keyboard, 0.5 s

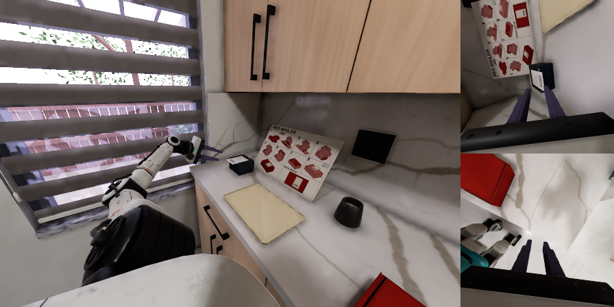R 419 297 -221, 0 100 0, 76 0 -65, 30. L -67 329 779, 75 42 51, -37 91 -21, 36. Base. Head 70 22. Camera 1384, 0 38 93, 100 0 0

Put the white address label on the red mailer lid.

L> d19 f40 w18
